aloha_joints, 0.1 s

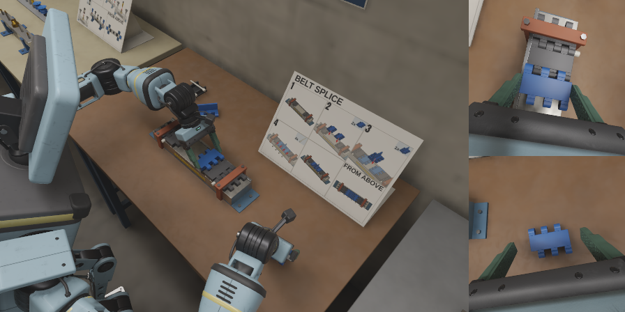R joints 97 66 -55 102 -101 73 8, 593 -362 940, 48 23 -85, 42 -91 0, 110. L joints 121 22 -81 90 -86 69 -7, 561 -20 959, 13 -47 -87, -96 -26 -1, 82. Torso joints 355. Base. Camera 292 -673 1789, 32 56 -76, 87 -49 0
[2.114, 0.384, -1.419, 1.574, -1.509, 1.212, -0.123, 0.74, 1.698, 1.144, -0.954, 1.782, -1.760, 1.281, 0.135, 1.00, 0.355, 0.000, 0.000, 0.000]

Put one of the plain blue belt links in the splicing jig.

[2.104, 0.386, -1.424, 1.576, -1.518, 1.203, -0.123, 0.61, 1.698, 1.144, -0.954, 1.782, -1.760, 1.281, 0.135, 1.00, 0.355, 0.000, 0.000, 0.000]
